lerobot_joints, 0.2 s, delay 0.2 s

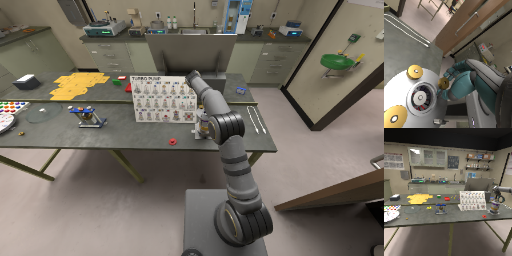R joints -17 45 0 54 -31 106 128, 527 41 200, -2 -5 -100, -38 -92 5, 34, tips 13 16 104, 20 63 105, 5 63 105. Torso joints 569. Base. Head 0 50. Camera 17 159 687, 64 0 -77, 0 -100 0
{"j1.pos": -16.7, "j2.pos": 45.2, "j3.pos": 0.4, "j4.pos": 54.2, "j5.pos": -31.3, "j6.pos": 105.9, "j7.pos": 127.6, "grip.pos": 42, "thumb_x.pos": 12.7, "thumb_y.pos": 16.2, "thumb_z.pos": 104.1, "index_x.pos": 20.1, "index_y.pos": 62.6, "index_z.pos": 105.1, "middle_x.pos": 5.0, "middle_y.pos": 62.5, "middle_z.pos": 105.3, "t1.pos": 568.7, "forward.pos": 0.0, "left.pos": 0.0, "turn_left.pos": 0.0, "pan.pos": 0.1, "tilt.pos": 50.0}

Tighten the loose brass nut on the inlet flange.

{"j1.pos": -17.2, "j2.pos": 33.5, "j3.pos": 2.3, "j4.pos": 72.6, "j5.pos": -38.4, "j6.pos": 89.8, "j7.pos": 115.5, "grip.pos": 42, "thumb_x.pos": 12.5, "thumb_y.pos": 16.0, "thumb_z.pos": 104.1, "index_x.pos": 20.0, "index_y.pos": 62.5, "index_z.pos": 105.0, "middle_x.pos": 5.0, "middle_y.pos": 62.6, "middle_z.pos": 105.3, "t1.pos": 568.8, "forward.pos": 0.0, "left.pos": 0.0, "turn_left.pos": 0.0, "pan.pos": 0.1, "tilt.pos": 50.0}
